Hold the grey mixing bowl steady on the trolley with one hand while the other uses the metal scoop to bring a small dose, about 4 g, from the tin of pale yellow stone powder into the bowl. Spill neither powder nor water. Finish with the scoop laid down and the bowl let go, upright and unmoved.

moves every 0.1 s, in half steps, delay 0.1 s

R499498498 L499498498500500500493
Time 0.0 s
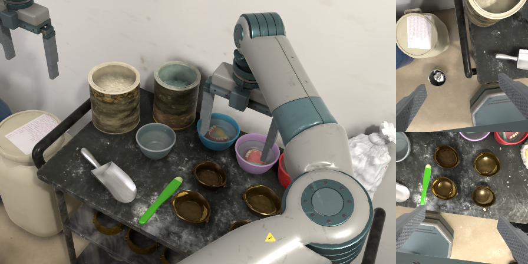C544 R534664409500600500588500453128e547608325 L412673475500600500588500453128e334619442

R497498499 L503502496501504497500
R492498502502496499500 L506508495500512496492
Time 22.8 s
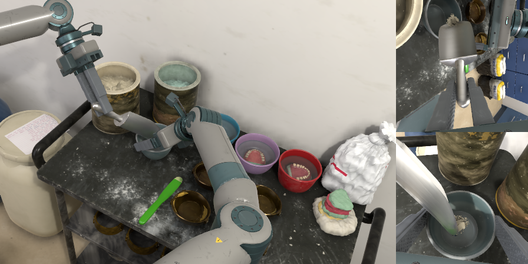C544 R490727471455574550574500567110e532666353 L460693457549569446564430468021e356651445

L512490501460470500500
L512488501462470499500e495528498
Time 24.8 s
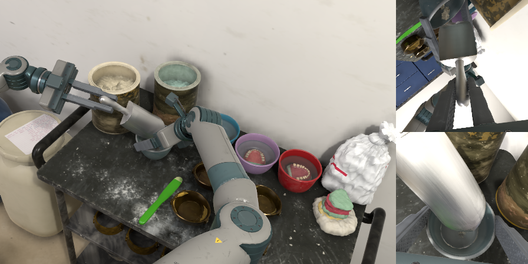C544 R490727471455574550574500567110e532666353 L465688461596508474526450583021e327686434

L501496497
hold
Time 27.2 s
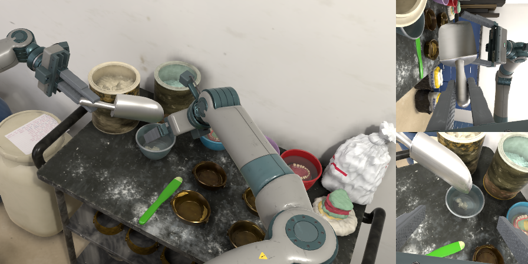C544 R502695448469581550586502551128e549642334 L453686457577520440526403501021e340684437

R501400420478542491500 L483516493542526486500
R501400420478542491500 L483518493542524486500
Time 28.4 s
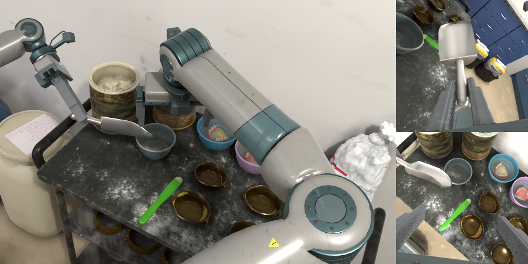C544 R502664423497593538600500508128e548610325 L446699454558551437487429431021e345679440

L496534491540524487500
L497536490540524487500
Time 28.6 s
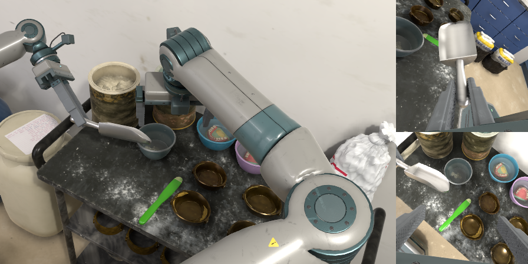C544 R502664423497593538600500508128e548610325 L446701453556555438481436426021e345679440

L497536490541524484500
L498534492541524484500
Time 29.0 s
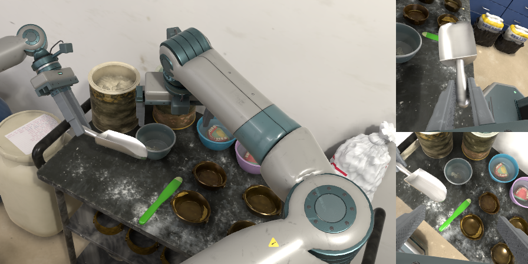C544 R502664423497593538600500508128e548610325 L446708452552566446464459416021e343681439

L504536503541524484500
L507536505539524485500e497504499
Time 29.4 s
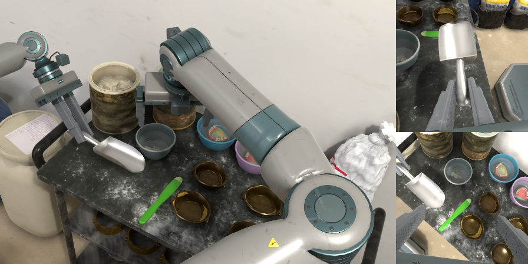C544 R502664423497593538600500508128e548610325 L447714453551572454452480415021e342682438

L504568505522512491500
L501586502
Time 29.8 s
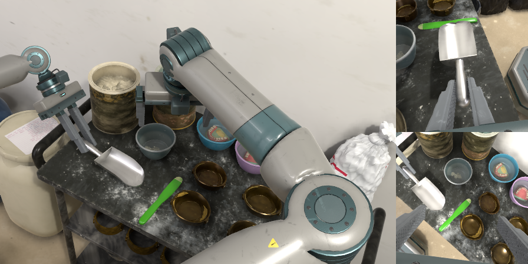C544 R502664423497593538600500508128e548610325 L448728454551575459445492417021e341687436

L499552498
L499534498
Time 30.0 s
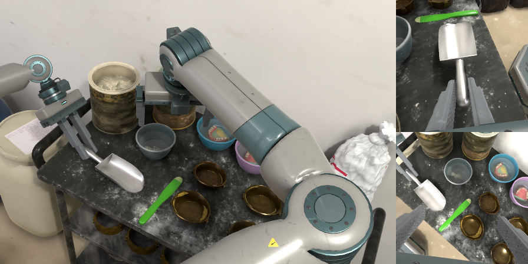C544 R502664424497593538600500508128e548610325 L448732454551575459445492417021e342689435

L501516497
hold
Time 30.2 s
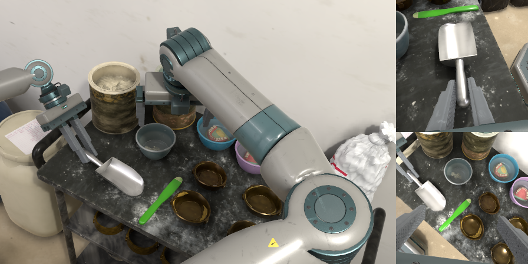C544 R502664423497593538600500508128e548610325 L448735454552575459445492417021e342691434

hold
L499502498
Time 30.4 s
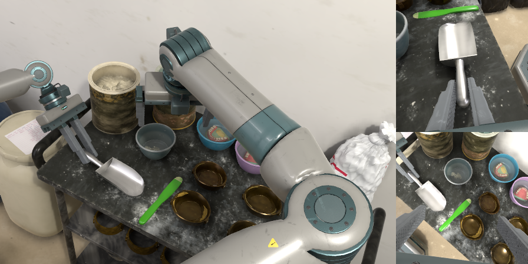C544 R502664423497593538600500508128e548610325 L448735454552575459445492417021e342691434

hold
hold
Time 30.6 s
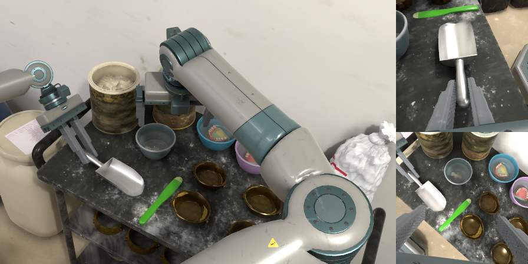C544 R502664423497593538600500508128e548610325 L448735454552575459445492417021e342691434

L497502499504500503517
L496500502504500505500
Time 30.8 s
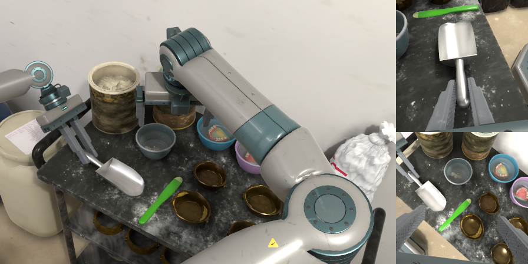C544 R502664423497593538600500508128e548610325 L448735454552575459445492417024e342691434

L493486504
L490468507504500503507
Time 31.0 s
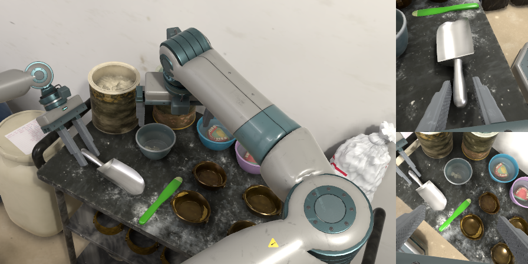C544 R502664423497593538600500508128e548610325 L447736454551576460445493417038e342691434

L487442509
L484418512502500499508
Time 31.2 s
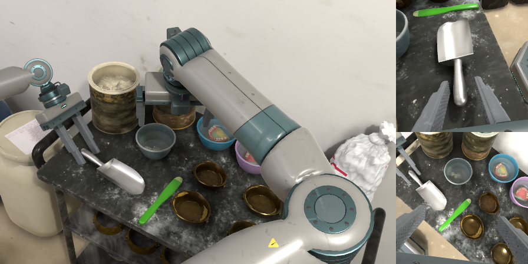C544 R502664423497593538600500508128e548610325 L446732455551577460445493417045e341689435

L478398515500500500500
L475388517500500500507e491444522
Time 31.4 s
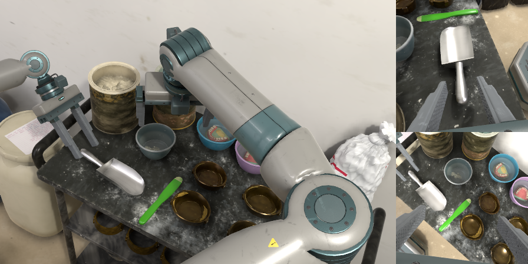C544 R502664423497593538600500508128e548610325 L445726456551577461445493417053e340687436

L475382517e494438523
L475384517
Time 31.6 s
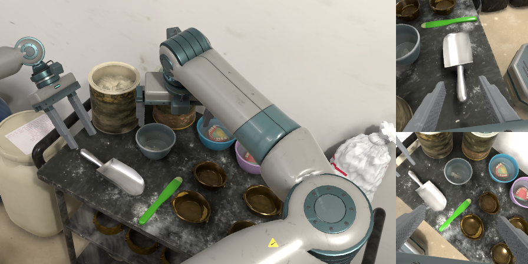C544 R502664423497593538600500508128e548610325 L443717457551577461445494416060e339683438

L478400513
L483420511
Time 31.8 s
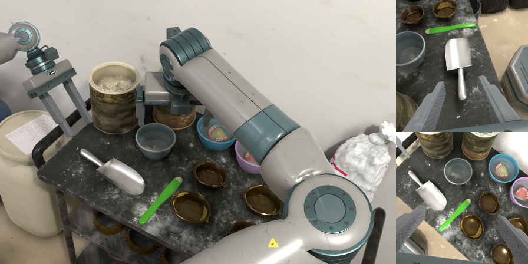C544 R502664423497593538600500508128e548610325 L441706459551577461445494416060e338676440

L489450505
hold
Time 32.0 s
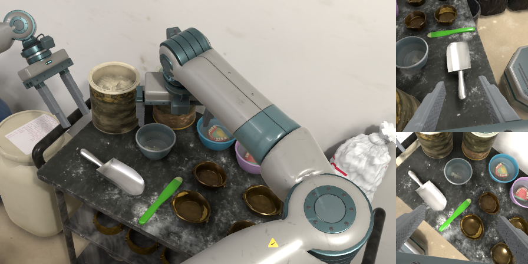C544 R502664423497593538600500508128e548610325 L440702460551577461445493417060e338674441

hold
hold
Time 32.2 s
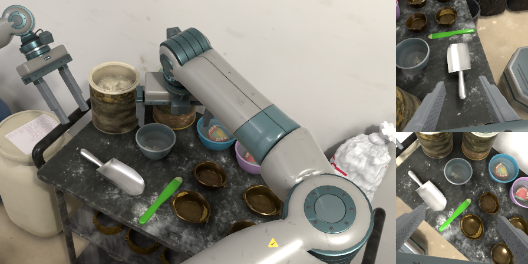C544 R502664423497593538600500508128e548610325 L440700460551577461445493417060e338673441

hold
hold
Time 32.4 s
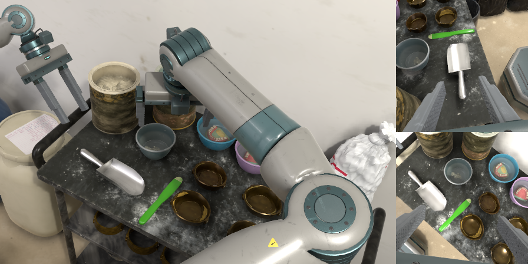C544 R502664423497593538600500508128e548610325 L439700460551577461445493417060e338673441

L499498498
hold
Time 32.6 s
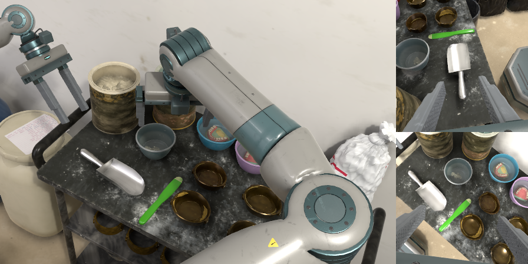C544 R502664423497593538600500508128e548610325 L439700460551577461445493417060e338673441

hold
hold
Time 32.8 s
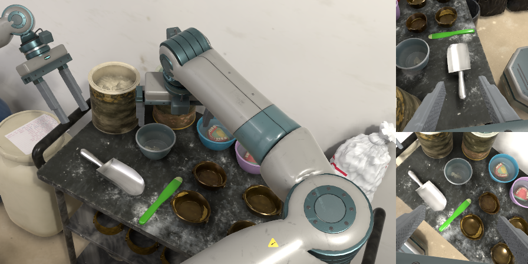C544 R502664423497593538600500508128e548610325 L439700460551577461445493417060e338673441

hold
hold
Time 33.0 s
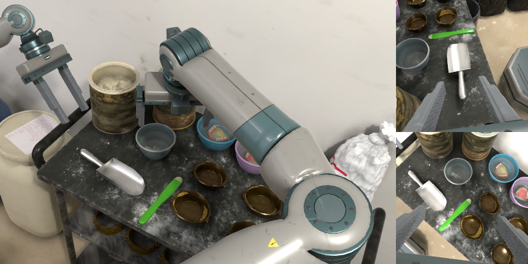C544 R502664423497593538600500508128e548610325 L439700460551577461445493417060e338673441

hold
hold
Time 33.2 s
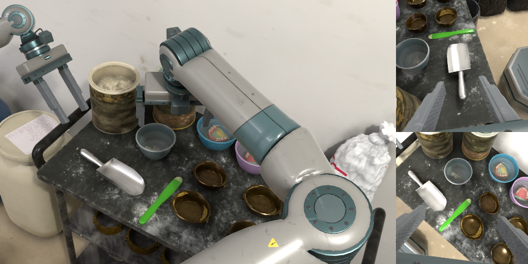C544 R502664423497593538600500508128e548610325 L439700460551577461445493417060e338673441

hold
hold
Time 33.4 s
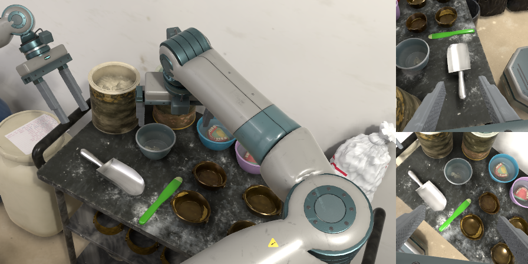C544 R502664423497593538600500508128e548610325 L439700460551577461445493417060e338673441

hold
hold
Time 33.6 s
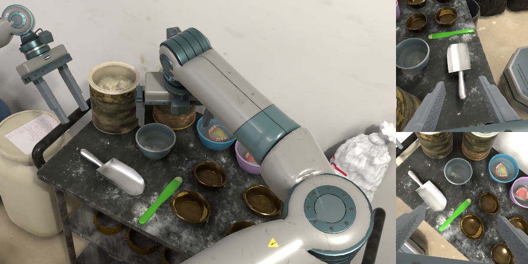C544 R502664423497593538600500508128e548610325 L439700460551577461445493417060e338673441

done
